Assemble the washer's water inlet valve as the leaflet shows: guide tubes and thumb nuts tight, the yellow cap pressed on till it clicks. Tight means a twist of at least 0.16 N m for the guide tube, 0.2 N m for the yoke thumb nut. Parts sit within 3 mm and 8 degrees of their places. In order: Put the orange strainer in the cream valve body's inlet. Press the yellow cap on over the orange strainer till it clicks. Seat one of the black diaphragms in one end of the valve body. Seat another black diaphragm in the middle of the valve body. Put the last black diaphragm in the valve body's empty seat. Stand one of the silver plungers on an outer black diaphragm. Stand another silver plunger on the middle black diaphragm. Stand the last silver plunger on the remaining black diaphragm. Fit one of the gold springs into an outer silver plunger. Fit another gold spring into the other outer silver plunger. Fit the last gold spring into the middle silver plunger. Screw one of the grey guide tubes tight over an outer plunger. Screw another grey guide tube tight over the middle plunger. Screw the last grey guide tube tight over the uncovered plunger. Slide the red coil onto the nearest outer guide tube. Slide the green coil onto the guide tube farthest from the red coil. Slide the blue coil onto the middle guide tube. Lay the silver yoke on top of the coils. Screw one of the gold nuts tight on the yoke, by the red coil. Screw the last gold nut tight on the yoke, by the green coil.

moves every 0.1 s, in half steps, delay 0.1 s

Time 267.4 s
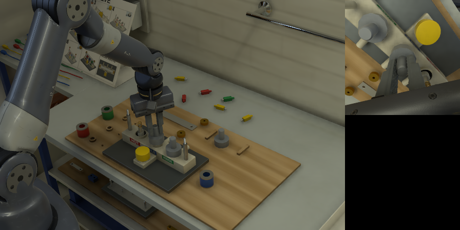C535 R475726558500600500406500465017e438606513

R500506498
R500502500
hold
hold
R498500500500548500500
R498500500502598500500
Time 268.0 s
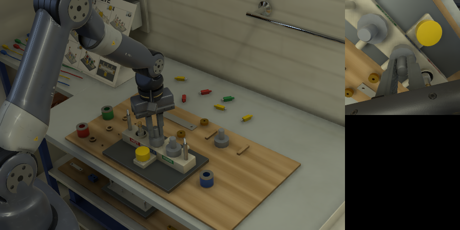C535 R475727558500600500406500465017e439607514

R498500500502614502500
R500500500502614502500
R500500500502616502500
R500500500502616502500
R500500500502616500500
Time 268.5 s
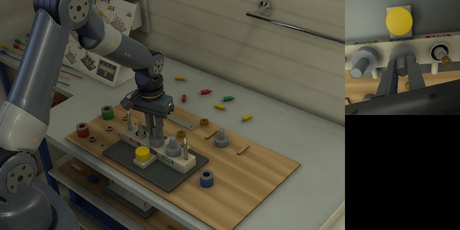C535 R475728558500600499421500561017e439607514

R500500500502616500500
R500500498502616502500
R500500498502618500500
R500500498502616500500
R500500498502614500500
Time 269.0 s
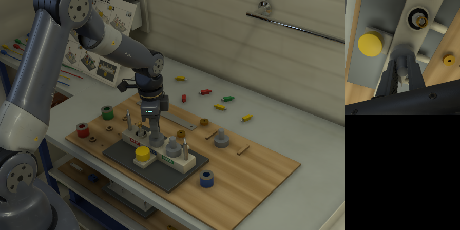C535 R475728558500600499509501600017e439607514

R500500498502614500500
R500500498502616500500
R500500498502616500500
R500500498502616500500
R500500496502616500500
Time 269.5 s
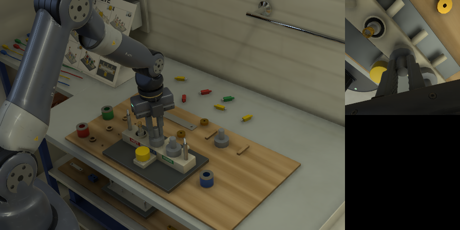C535 R475728558500600499596500527017e439607514

R500500496502608500500
R498500496502566500500
R498500496502522500500
hold
hold
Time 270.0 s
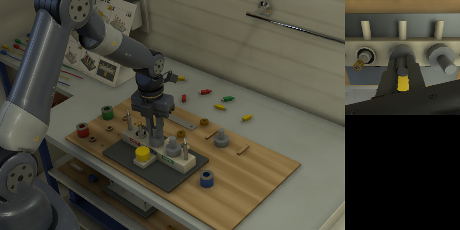C535 R475728558500600500590500456017e439607514

R500498498500500500500
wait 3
R500498498500500500510
R500498498500500500509
hold
hold
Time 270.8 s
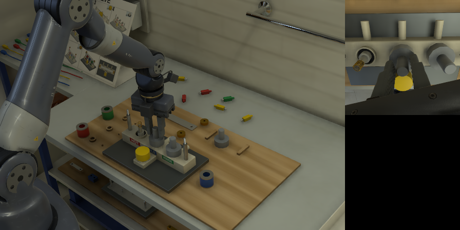C535 R475728558500600499589500455026e439607514

R498500498502482500500
R498500498502438500500
R498500498500402498500
R500500498500388498500
R500498498500388500500
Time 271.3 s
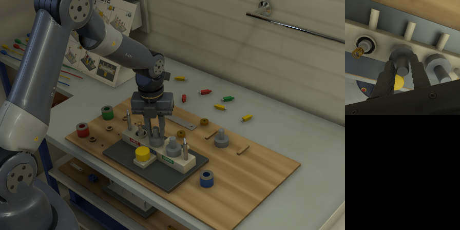C535 R475728558500600500600500496026e439607514

R500498498500388500500
R498498498500388498500
R498500498500388498500
R500500498500386500500
R500498498498388500500
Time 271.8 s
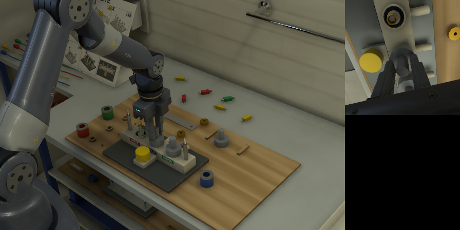C535 R475728558500600500552500586026e439607514

R500498498500390498500
R500498500500388498500
R500498498500386500500
R498500498500388500500
R500500498500388498500
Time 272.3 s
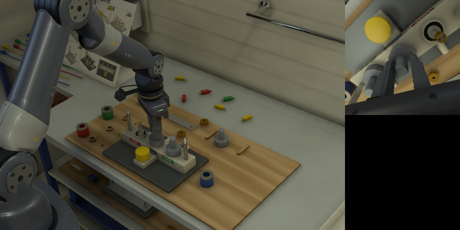C535 R475728558500600500450500586026e439607514

R500498498500388498500
R500498498500388500500
R498498498498386500500
R500498498498386498500
R500498498500390498500
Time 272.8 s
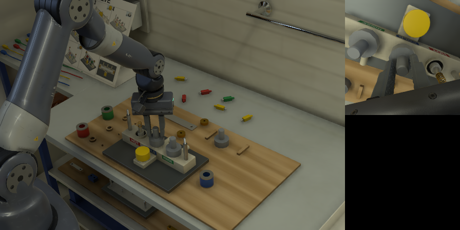C535 R475728558500600500400500497026e439607514

R500500498500388500500
R498500498500386500500
R500498498500388498500
R500498498500388498500
R498498498500406500500
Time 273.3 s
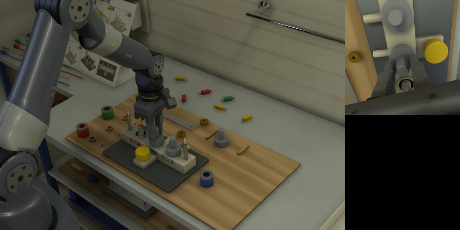C535 R475728558500600500455500411026e439607514

R498498498500450500500
R500498498
hold
hold
hold
hold
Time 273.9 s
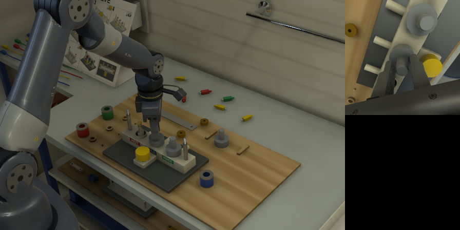C535 R475728558500600500497500400026e439607514

R500500498
hold
hold
R500498498500500500474
hold
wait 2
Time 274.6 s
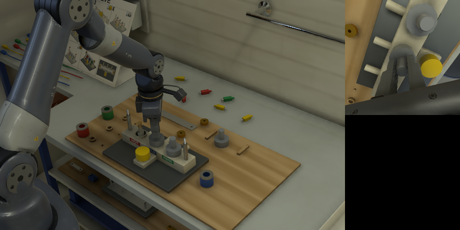C535 R475728558500600500497500400017e439607514

R500500498500502500500
R500500498502538500500
R500500498502584500500
R500500498502606502500
R500500498502612502500
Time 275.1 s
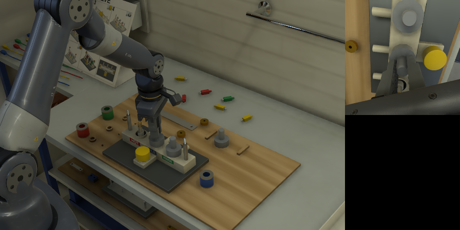C535 R475728558500600500457500410017e439607514

R500500498502614500500
R500500498502612500500
R500500498502612502500
R500500498502612500500
R500500498502614500500
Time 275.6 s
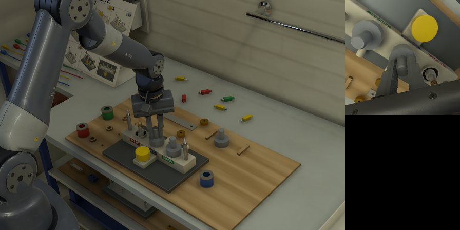C535 R475728558500600499400500495017e439607514

R500500498502612500500
R500500498502612500500
R500500498502612500500
R500500498502612500500
R500500498502610500500
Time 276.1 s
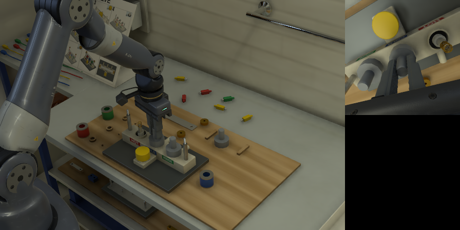C535 R475728558500600499448501585017e439607514

R500500498502610500500
R500500498502614500500
R500500498502614500500
R500500498502612500500
R500500498502614500500
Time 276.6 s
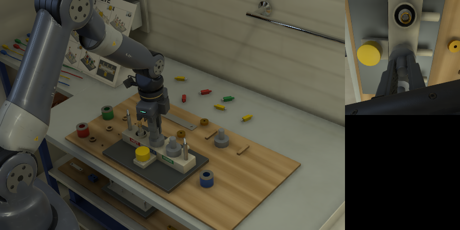C535 R475728558500600499549501587017e439607514

R500500498502614500500
R500500498502614500500
R500500498502614500500
R500500498502612500500
R500500498502608500500
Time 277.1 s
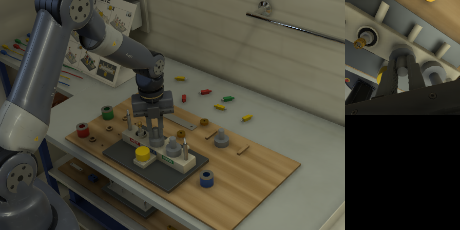C535 R475728558500600499600500498017e439607515

R500500498502574500500
R500500498502530500500
hold
hold
R500498498502500498510
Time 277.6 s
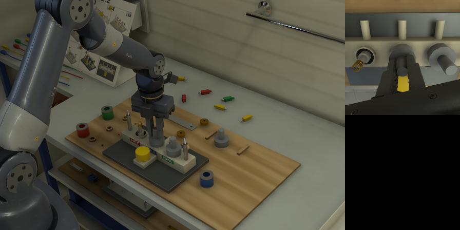C535 R475728558500600499590500456017e439607514

R500498498502500498509
hold
hold
R500500498500482500500
R500500498500438500500
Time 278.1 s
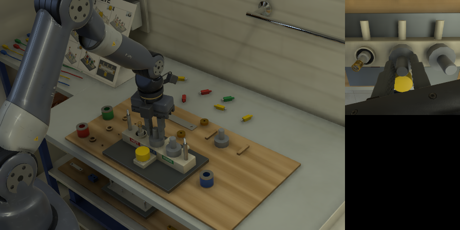C535 R475728558500600500590500457026e439607514

R500498498500402500500
R500498498500390500500
R500498498500388500500
R498498498500386498500
R498498498500388498500
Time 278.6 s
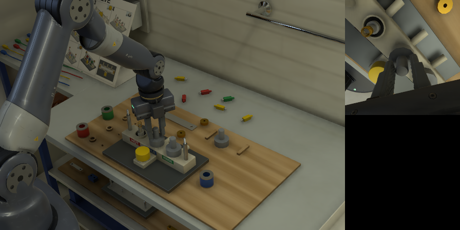C535 R475728558500600500588500548026e439607514

R500500498500390500500
R500500498500390500500
R500498498500388498500
R500498498500386498500
R500498498498388500500
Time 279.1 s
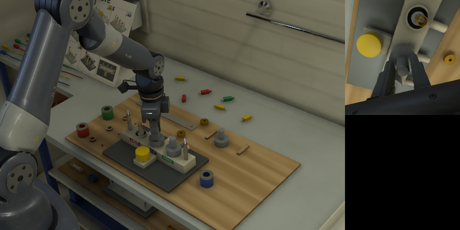C535 R475728558500600500501500600026e439607514

R500498498498386500500
R498500500500388500500
R498500500500390500500
R500498498500390498500
R500498498500388498500
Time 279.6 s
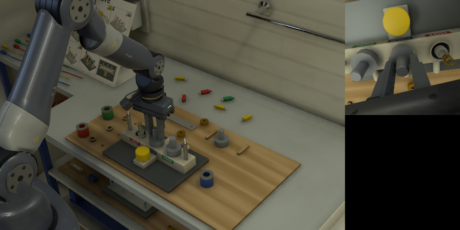C535 R475728558500600500412500548026e439607514

R500498498500388500500
R500500498500388500500
R500500498500388498500
R498498498500388498500
R498498498500386500500
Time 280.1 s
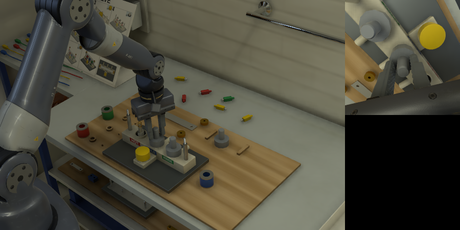C535 R475729558500600500416500446026e439607514

R500498498500388500500
R500498498500388498500
R500498498500406498500
R500500498500448500500
R500500498500486500500
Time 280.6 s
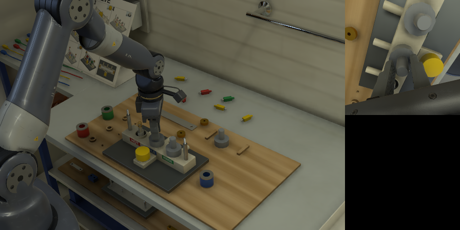C535 R475728558500600500496500400026e439607514

hold
hold
R498498498500500500474
hold
hold
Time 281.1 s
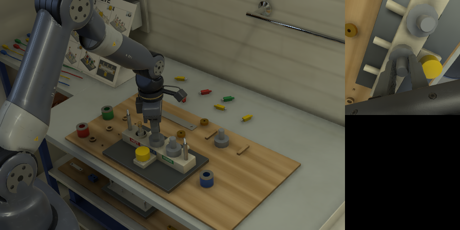C535 R475728558500600500498500400018e439607514

hold
R500498498500518500500
R500498498500562500500
R500498498502598500500
R500498498502612500500
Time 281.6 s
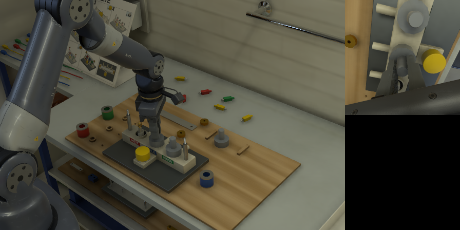C535 R475728558500600500468500405017e439607514

R500498498502614500500
R500498498502612502500
R500498498502614502500
R500498498502614500500
R500500498502612500500
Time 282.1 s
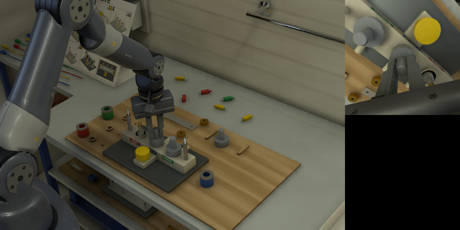C535 R475729558500600499401500484017e439607514

R500498498502612500500
R500498498502612500500
R500498498502612500500
R500498498502612500500
R500498498502612500500
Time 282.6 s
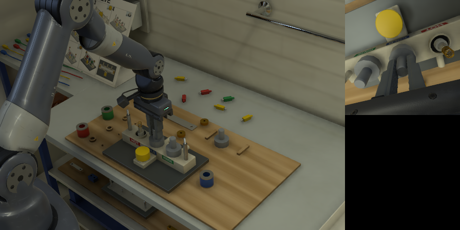C535 R475729558500600499439501579017e439607515

R500498498502612500500
R500498498502614500500
R500498498502612500500
R500498498502614500500
R500498498502614500500
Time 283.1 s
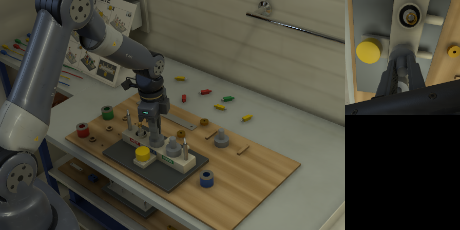C535 R475729558500600499540501591017e439607515

R500498498502612500500
R500498498502612500500
R500498498502614500500
R500498498502612500500
R500498498502612500500
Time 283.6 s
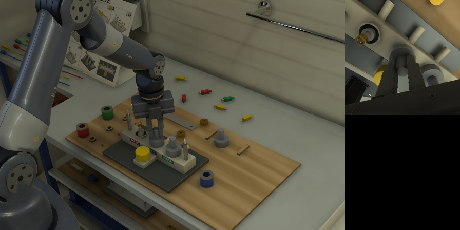C535 R475729558500600499598501519017e439607515

R500498498502596500500
R500498498502554500500
hold
hold
R500498498502500498510
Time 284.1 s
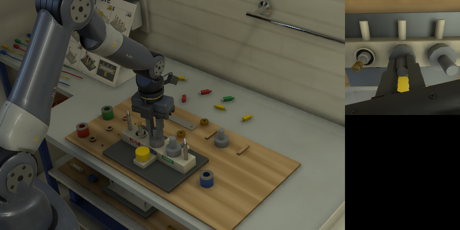C535 R475729558500600499589500454017e439607515

R500498498502500498509
hold
hold
R500500498500496500500
R500500498500460500500
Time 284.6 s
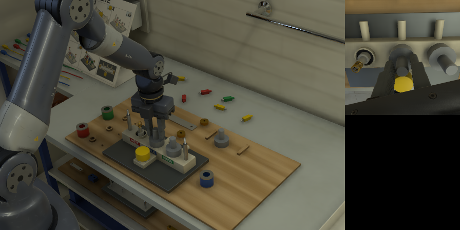C535 R475729558500600500589500455026e439607514

R498498498500416500500
R498498498500394500500
R500498498500388500500
R500498498500390498500
R500498498500388498500
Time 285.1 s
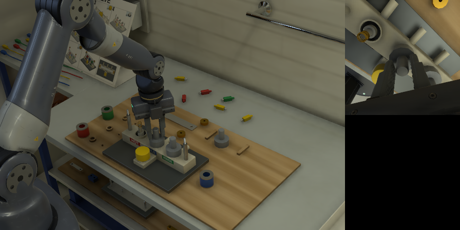C535 R475729558500600500593500537026e439607514

R500500498500388500500
R500500498500388500500
R498498498500388498500
R498498498500388498500
R500498498498386500500
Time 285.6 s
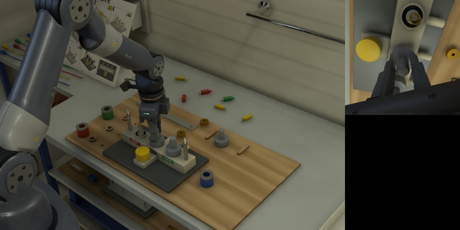C535 R475729558500600500512500599026e439607514

R500498498498388500500
R500500500500390500500
R500500500500388500500
R500498498500388498500
R498498498500388498500
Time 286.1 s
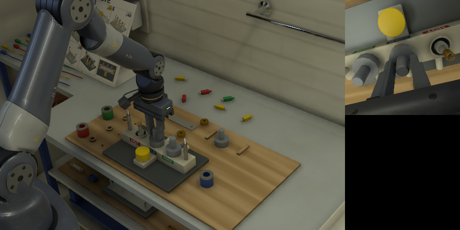C535 R475729558500600500419500558026e439607515

R498498498500388500500
R500500498500388500500
R500500498500388498500
R500498498500388498500
R500498498500390500500
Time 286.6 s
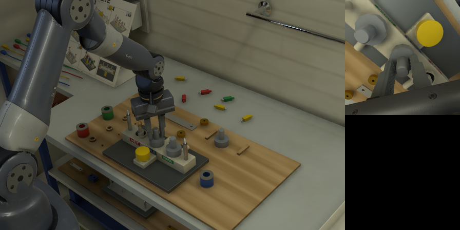C535 R475729558500600500410500457026e439607515

R500498498500388500500
R500498498500388498500
R500498498500392498500
R498498498500426498500
R498500498500470500500
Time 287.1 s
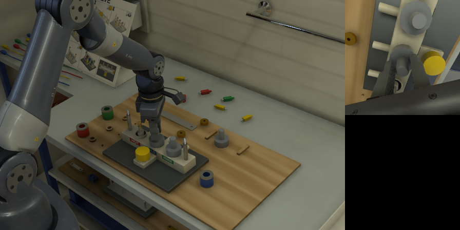C535 R475729558500600500489500401026e439607514

hold
hold
R500498498500500500474
hold
hold
hold
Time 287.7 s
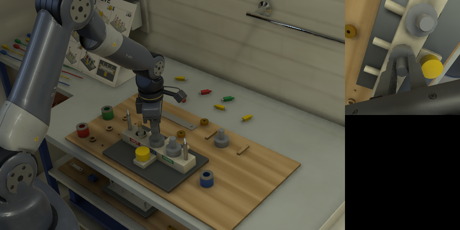C535 R475729558500600500496500400018e439607515

R500498498500504500500
R500498498500538500500
R500498498500582500500
R500498498500606500500
R500498498502612500500
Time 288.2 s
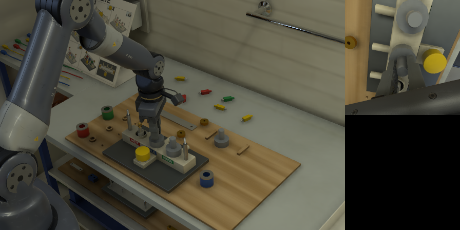C535 R475729558500600500465500406017e439607515

R500498498502612500500
R500498498502612502500
R500498498502610502500
R500498498502612500500
R500498498502612500500
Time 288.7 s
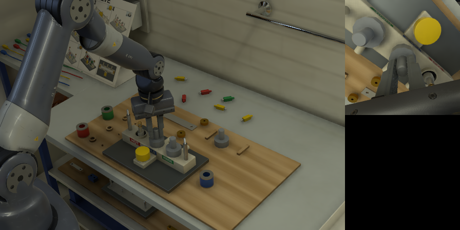C535 R475729558500600500401500484017e439607515

R500498498502610500500
R500498498502610500500
R500498498502612500500
R500498498502612500500
R500498498502612500500
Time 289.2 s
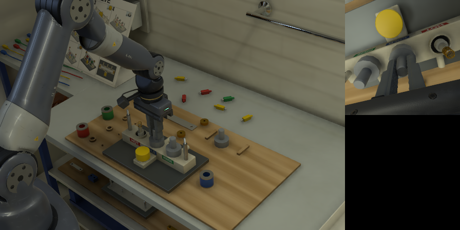C535 R475729558500600499439501579017e439607515

R500498498502612500500
R500498498502610500500
R500498498502612500500
R500498498502610500500
R500498498502612500500
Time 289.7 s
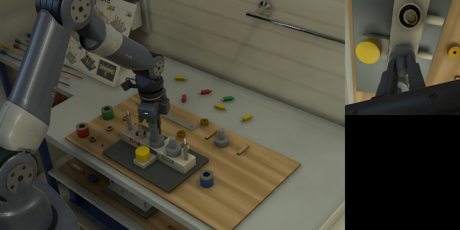C535 R475729558500600499529501596017e439608515

R500498498502612500500
R500498498502592500500
R500498498502566500500
R500498498502556500500
R500498498502554500500
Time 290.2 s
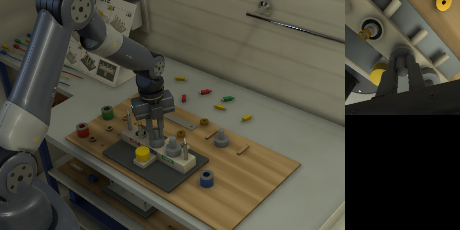C535 R475729558500600499596501527017e439608515

R500498498502552500500
R500498500500550500500
R500498500500536500500
hold
R500498498
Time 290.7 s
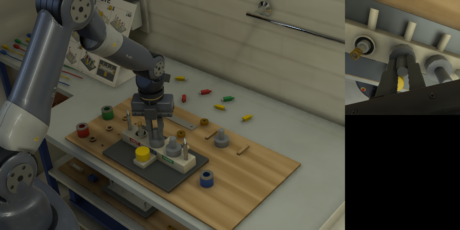C535 R475729558500600500599500484017e439608515

hold
R500498498500502500510
R500498498500502500509
hold
hold
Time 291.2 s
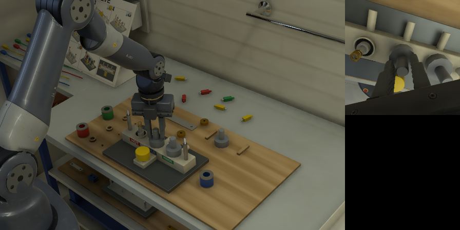C535 R475729558500600500598500482026e439608515

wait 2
R500474498
R502452498500496500500
R516448501500482498500
R532462506500462500500
R555480511500436500500
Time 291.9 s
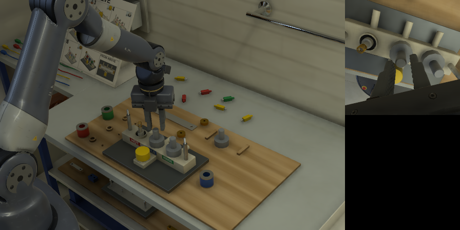C535 R476721558500600500599500488026e437604512

R575498514500412500512
R583510517500402500500
R585516517500400498500
R587518517500398498500
R585518517500400498500
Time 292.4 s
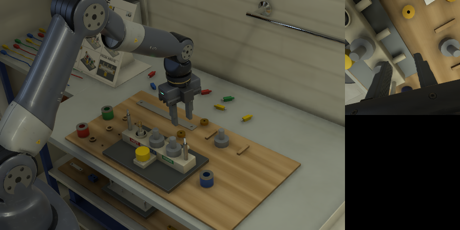C535 R496721563500600500578500563038e448613515

R585520517500398498500
R581522517500402498500
R567528514500418498500
R548530509500442500500
R526518503502468500500
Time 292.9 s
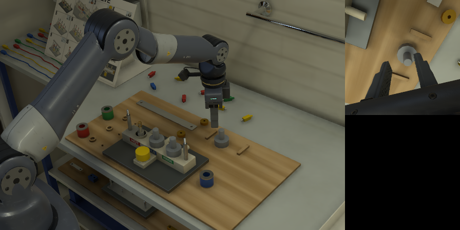C535 R518727567500600499500501600038e461630519

R508506500
hold
R498498498500500498500
hold
hold
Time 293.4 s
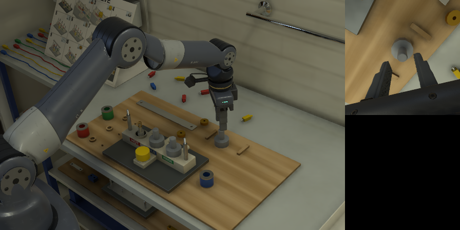C535 R522730568500600500485500599038e464634520

R500516498500500500491
R500534498
R500540498
R498536498
R498528498
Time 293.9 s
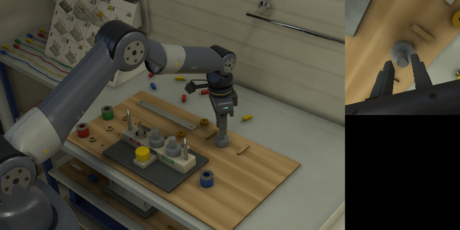C535 R522736568500600500485500599029e465637521

R500516498
hold
R498500498
R498500500500500500471
hold
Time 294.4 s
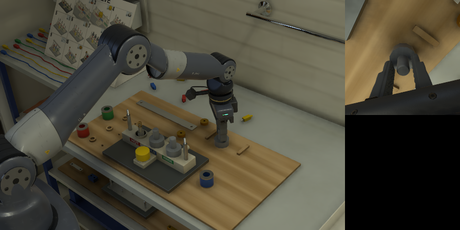C535 R522740568500600500485500599029e466639521

R500498498
hold
hold
hold
R498486498
